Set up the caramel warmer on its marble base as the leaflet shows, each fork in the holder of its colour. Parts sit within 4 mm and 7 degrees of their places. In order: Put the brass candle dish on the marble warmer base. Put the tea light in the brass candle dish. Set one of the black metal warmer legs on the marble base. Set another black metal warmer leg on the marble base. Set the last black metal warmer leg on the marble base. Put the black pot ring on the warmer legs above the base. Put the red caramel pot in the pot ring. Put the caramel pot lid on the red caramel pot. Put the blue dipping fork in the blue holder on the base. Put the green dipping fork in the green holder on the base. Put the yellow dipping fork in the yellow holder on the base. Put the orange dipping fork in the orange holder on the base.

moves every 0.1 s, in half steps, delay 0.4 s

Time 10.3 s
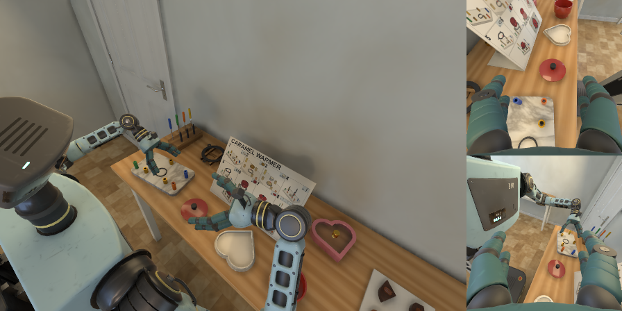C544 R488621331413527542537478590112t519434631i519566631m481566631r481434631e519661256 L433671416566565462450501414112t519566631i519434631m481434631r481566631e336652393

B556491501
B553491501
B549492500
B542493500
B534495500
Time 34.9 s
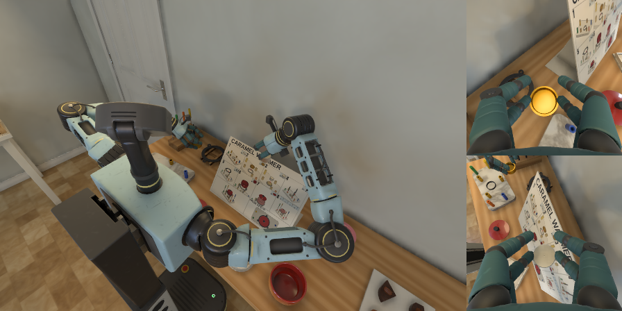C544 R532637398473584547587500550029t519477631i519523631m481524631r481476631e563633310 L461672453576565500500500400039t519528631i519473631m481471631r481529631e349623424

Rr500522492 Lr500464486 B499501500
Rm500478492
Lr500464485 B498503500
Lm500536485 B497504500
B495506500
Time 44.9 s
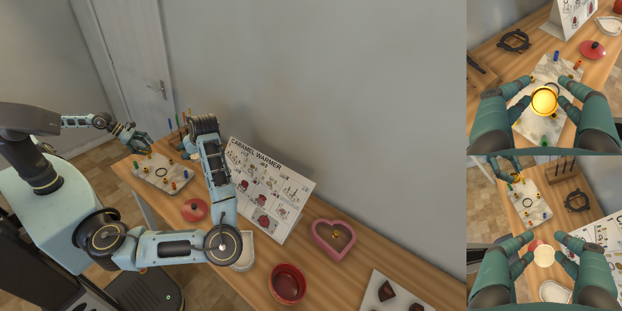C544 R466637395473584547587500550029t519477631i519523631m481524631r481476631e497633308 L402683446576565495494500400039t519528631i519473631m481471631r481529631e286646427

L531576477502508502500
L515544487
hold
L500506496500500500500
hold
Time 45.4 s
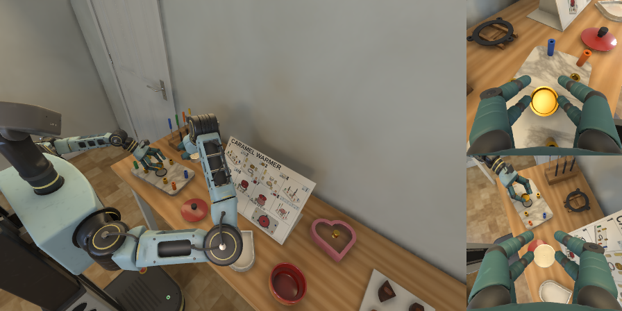C544 R466637395473584547587500550029t519477631i519523631m481524631r481476631e497633308 L412703441575565491488500401039t519528631i519473631m481471631r481529631e296669427

hold
Rm500466484
hold
Rr500532486 L498498498
L496498498
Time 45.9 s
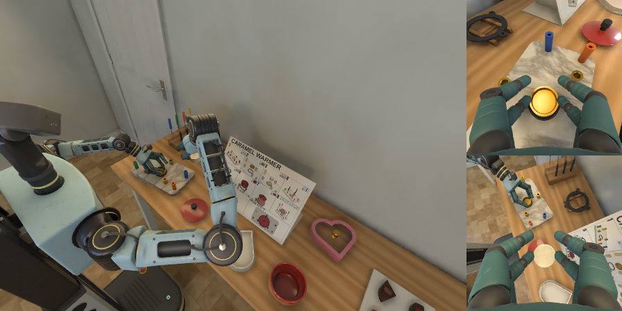C544 R466637395473584547587500550029t519477631i519523631m481524631r481476631e497633308 L413707440575566490487500401039t519528631i519473631m481471631r481529631e298672427

L496502498
L496506498
L498510498
L498514498502500500500
L500514498
hold
Rr500532485 L498504498
hold
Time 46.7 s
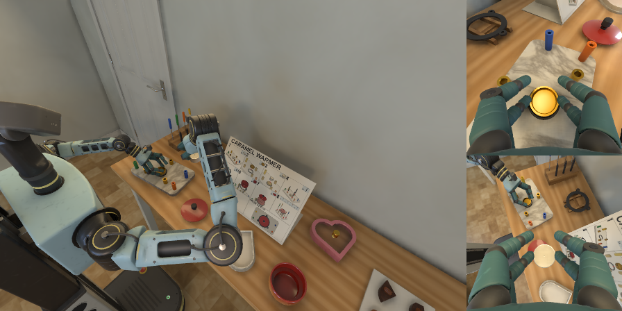C544 R466637395473584547587500550029t519477631i519523631m481524631r481476631e497633308 L413708440575565490487500401039t519528631i519473631m481471631r481529631e298672426

hold
Rm500465484 Lt500507500i500492500m500533487r500467487
Lt500509500i500490500m500530488r500470488
Lm500529489r500472489
Li500495500m500527490r500473490
Rr500533485 Lm500526490r500474490
Lm500525491r500476491
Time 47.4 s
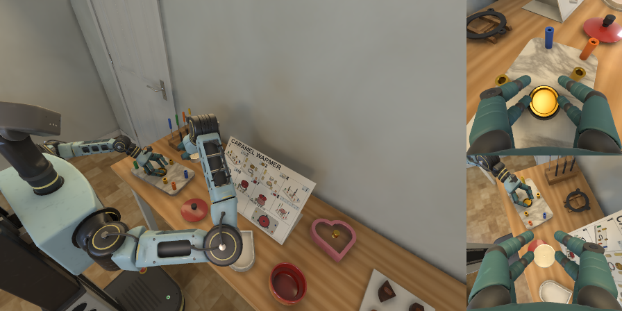C544 R466637395473584547587500550029t519477631i519523631m481524631r481476631e497633308 L413709440575566491487501401041t519529631i519472631m481471631r481529631e298673426

Lm500523491r500477492
Rm500465483 Lm500522492r500478493
Lm500521493r500480494
Lm500519494r500481494
Lm500518495r500483495
Lm500517496r500484496
Lm500516496r500485496
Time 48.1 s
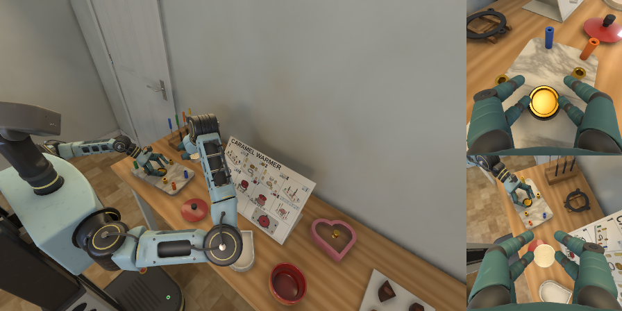C544 R466637395473584547587500550029t519477631i519523631m481523631r481476631e497633308 L413709440575566491487501401057t519537631i519463631m481471630r481529630e298673426

Lm500514497r500487497
Lm500513497r500488497
Lm500512498r500490498
Lm500510498r500491498
Lm500509499r500492499
Lm500508499r500494499
Rr500534484 Lm500506499r500495500
Lm500505499r500497500
Rm500464483 Lm500504499r500498500
Lm500503500r500499500
Lm500502500r500501500
Lm500501500r500502501
Lm500500501r500503501
Lm500499500r500504501
Lm500498500r500505501
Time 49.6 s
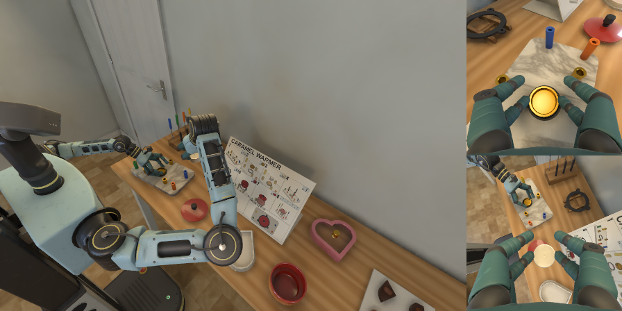C544 R466637395473584547587500550029t519477631i519523631m481523631r481477631e497633308 L413709440575566491487501401057t519537631i519463631m481469631r481530630e298673426

Lm500497500r500506501
Lm500496500r500507500
Rm500464482 Lm500496500r500507500
Lr500505500
Lr500501500
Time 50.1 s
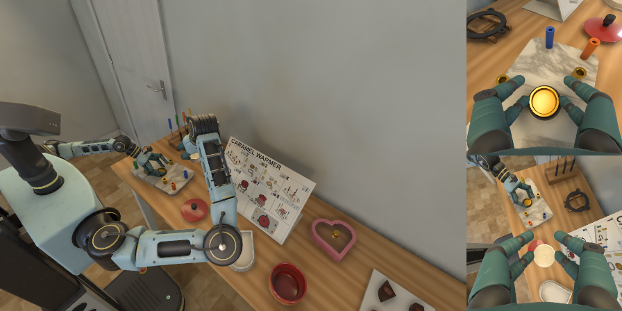C544 R466637395473584547587500550029t519477631i519523631m481523631r481477631e497633308 L413709440575566491487501401057t519537631i519463631m481467631r481533631e298673426

Lr500499500
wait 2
R477522515500502500500r500535483 L496466500500498500500
R457546534500506500500 L492434504498494502500
R434572554500508500500 L480410511496482506500
R421586565500510500500 L469406519494470510500
R413592571502512500500 L459412524493462514500
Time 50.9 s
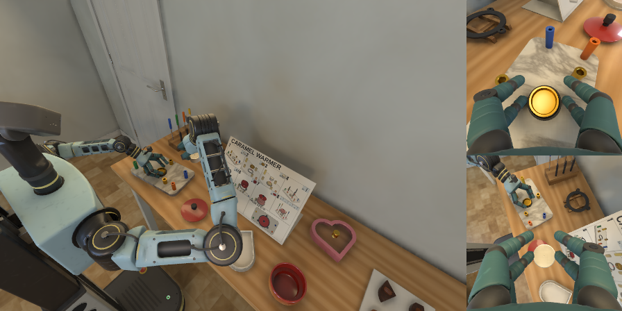C544 R466637395473584547587500549029t519477631i519523631m481523631r481476631e497633308 L413709440575566491487501401057t519537631i519463631m481464631r481538631e298673426

R411594573502512500500m500463482 L455422526493456516500
R409596573502512500500 L453428528493454516500
R411596573502512500500e479528583 L451432528493454516500
R411596571502512500500e473528585 L451434528491452516500
R411596571502512500500e467526587 L451434528491452516500
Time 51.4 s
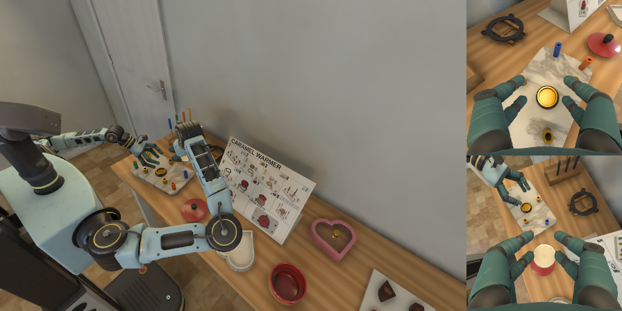C544 R451653408477584548590500543029t519477631i519523631m481523631r481477631e496638319 L407692444571571502506497400057t519537631i519463631m481464631r481538631e293662429

R411596573502512500500 L453432528491452516500
R411598573502512500500 L453432528491454518500
R411598573502512500500 L453434528491454518500
R411598573502512500500 L453434530491454518500
R411598571502512500500 L453434528493452518500
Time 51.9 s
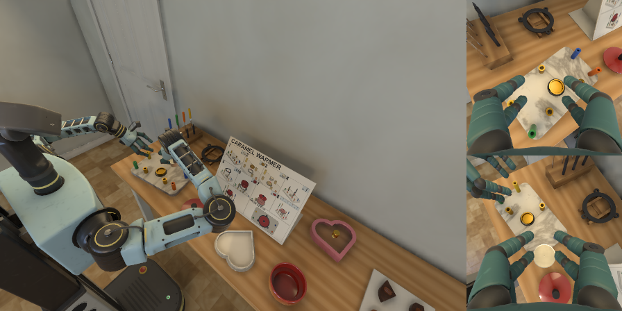C544 R436671421480584550593500537029t519477631i519523631m481523631r481477631e492642333 L398680450561578518535494406057t519537631i519463631m481464631r481538631e291654430

R413596569502512500500 L453432528493452518500
R428592555e432536559 L455432528493454518500
R446582540502506500500 L457434528491454516500e547480532
R469558523r500536483 L461440525493460516500e537470527
R488532510m500463481 L467450519495464514500e525464521
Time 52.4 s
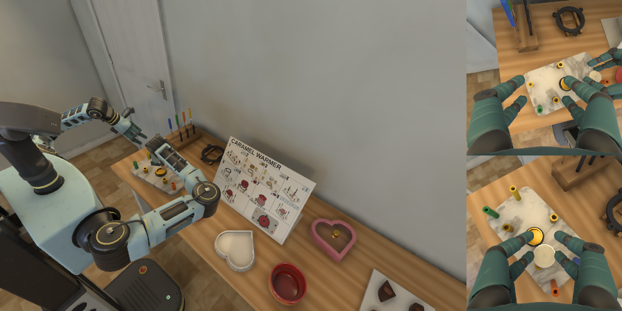C544 R419690436484584551596500529029t519477631i519523631m481523631r481477631e480650350 L389667457544585530563495423057t519537631i519463631m481464631r481538631e295652434

L478466511e518474513
Le510484506
hold
Rr500536482 L498496498500498500500
hold
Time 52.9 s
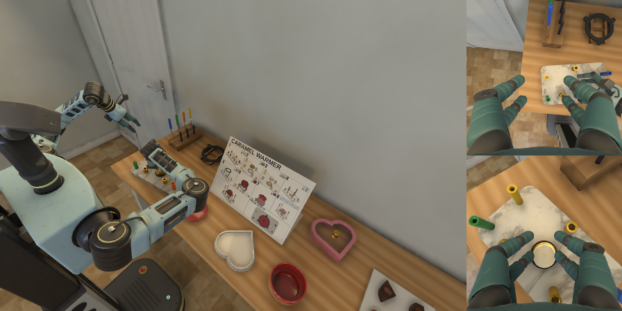C544 R410703444486584552597500526029t519477631i519523631m481523631r481477631e470656359 L380655463524590536584499445057t519537631i519463631m481464631r481538631e303648440

hold
hold
hold
L502500496
L504500496
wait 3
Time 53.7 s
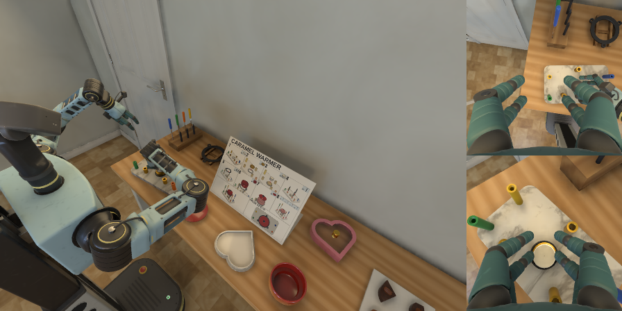C544 R410703444486584552597500526029t519477631i519523631m481523631r481477631e470656359 L379654463523590536585500447057t519537631i519463631m481464631r481538631e303647440

hold
R500500496
R498502494502502500500
R498506494
R500510496
R500512496r500537482
R502512498
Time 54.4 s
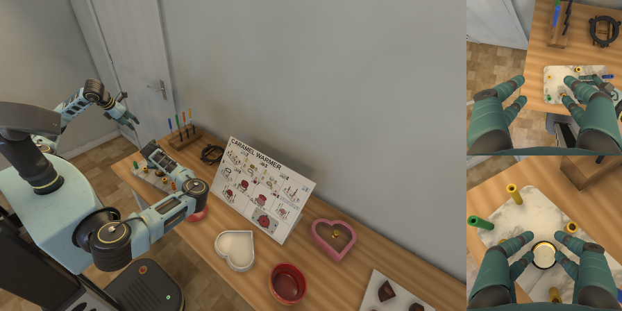C544 R410703444486584552597500526029t519477631i519523631m481523631r481477631e470656359 L379654463523590536585500447057t519537631i519463631m481464631r481538631e304647440

R500514498
R500514498
R500512496
R500508496
hold
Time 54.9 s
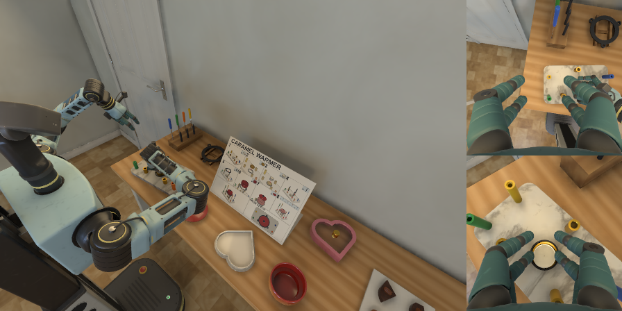C544 R410706443486584553597500525029t519477631i519523631m481523631r481477631e470657358 L379654463523590536585500447057t519537631i519463631m481464631r481538631e304647440

hold
Rt500492500i500509500m500470485r500530485 L500498498
Rm500471486r500528486
Rt500493500m500473487r500527487
Rm500474488r500526488
Rm500475488r500524489
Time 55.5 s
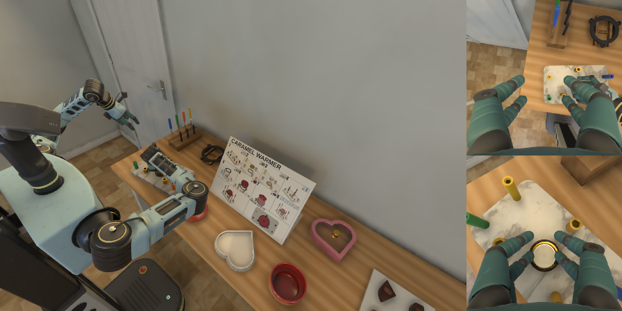C544 R410707443486584553597500525030t519477631i519523631m481523631r481477631e470658358 L379654463523590536585500447057t519537631i519463631m481464631r481538631e304647440

Rm500476489r500523490
Rm500478490r500522490
Rm500479491r500521491
Rm500480492r500519492
Rm500481493r500518493
Rm500483494r500517494
Rm500484495r500516495
Rm500485495r500515496
Rm500487496r500513497
Rm500488497r500512497
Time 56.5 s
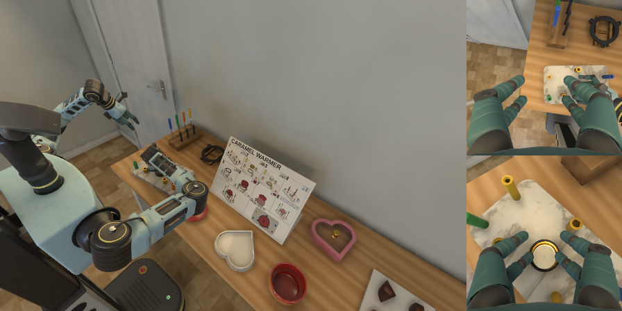C544 R410708443486584553597500525046t519469631i519531631m481524629r481476629e470658358 L379654463523590536585500447057t519537631i519463631m481464631r481538631e304647440

Rm500490497r500511497
Rm500491498r500510498
Rm500492498r500509498
Rm500493499r500507499
Rm500495499r500506499
Rm500496500r500505500
Rm500497500r500504500
Rm500498500r500503500
Rm500499500r500502500
Rm500501500r500501500
Rr500499500
Rm500502500r500498500
Rm500503500r500497500
Rm500504500r500496500
Rr500496500
Rm500503501
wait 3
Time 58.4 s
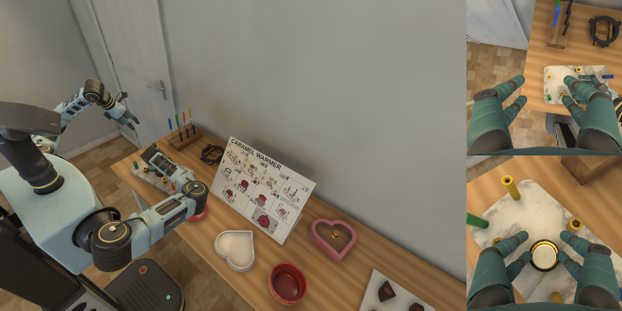C544 R410708443486584553597500525046t519469631i519531631m481529630r481471631e470658358 L379654463523590536585500447057t519537631i519463631m481464631r481538631e304647440

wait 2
R502468494 L528514501500492500500t500492500i500508500m500508500r500492500e524498511
R508438490500502500500 L558530506500486500500t500488500i500512500m500512500r500488500e551500522
R525414477498508500500 L590548513500478500500t500488500i500512500m500512500r500488500e575494531
R543406464496516500500 L605558520502474500500t500489500i500512500m500511500r500488500e589496531
R560406446496524500500 L611564530502470500500t500497499i500505499m500505499r500495499
R571408435496528500500 L611566536502468500500t500496500i500504500m500504500r500495500
R577414427494532500500 L608568546502468500500t500497499i500504499m500504499r500495499
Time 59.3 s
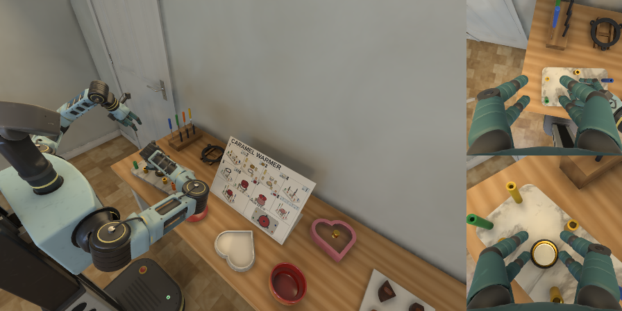C544 R410702443487584553597500524046t519469631i519531631m481532631r481469631e471657358 L384657464521591536587499451042t519528631i519470631m481471631r481530631e306647441

R583418425494534500500e550456448 L604568552504468500500t500493499i500509498m500509498r500490498
R587424423492536502500 L600570562504468500500t500499500i500502500m500502500r500497500
R591432419492536502500 L593570570504468500500t500496499i500507498m500506498r500493498
R595442416492538502500 L587568577504468498500t500503501i500497501m500497501r500503501
R597454414492538500500 L579566581504470498500
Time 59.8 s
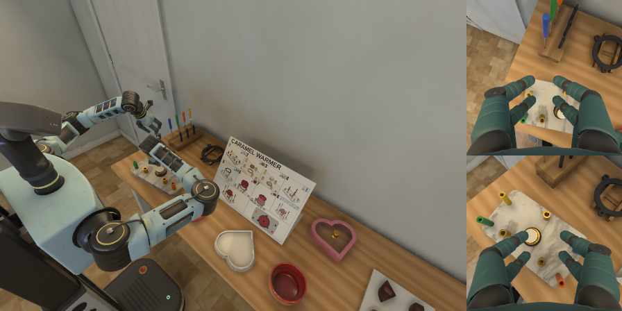C544 R425683431497585552600501506046t519469631i519531631m481532631r481469631e481647350 L407671473511591540596500472022t519519630i519480630m481481630r481519631e330649447

R599466412490540500500e541482418 L567558577504474498500t500503501
R602478410490540500500e537486411 L552548566504478498500m500498501
R602488410490542502500e534486405 L532532545
R602496410490542502500 L517516523502492498500r500501500
R591500419492538500500 L506504508
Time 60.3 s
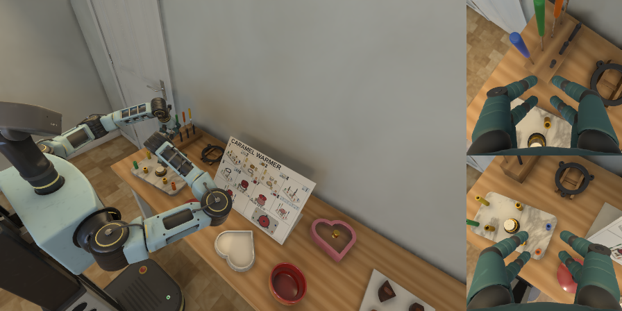C544 R441673417507587549599502483046t519469631i519531631m481532631r481469631e489643339 L423683487503591542600501491022t519520631i519481630m481481630r481518631e347651446

R575502431492530500500
R550502454494520500500
R527502475496512500500
hold
hold
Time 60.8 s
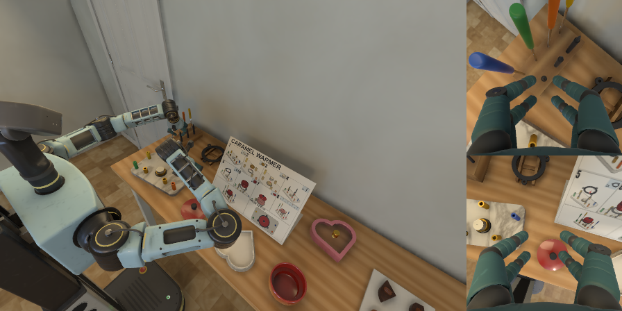C544 R461671400518590540591501458046t519469631i519531631m481532631r481469631e496640320 L429689494500590543600500499023t519520631i519480631m481480631r481520631e357650443

hold
hold
hold
R496500500
L496500500
hold
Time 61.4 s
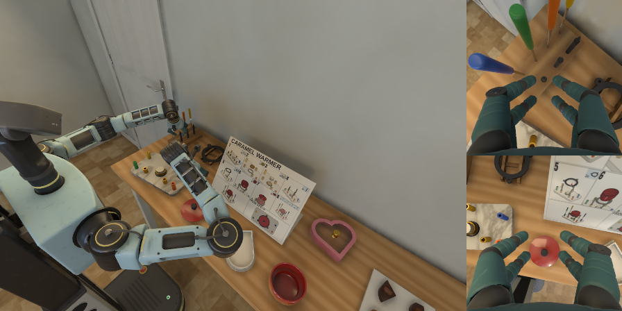C544 R466671395521591537588500452046t519469631i519531631m481532631r481469631e497640314 L429689494500590543600500499023t519520631i519480631m481480631r481520631e358650443

hold
hold
L498498498
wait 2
L500514498502500500500
L500530498
L500540500
L500542500
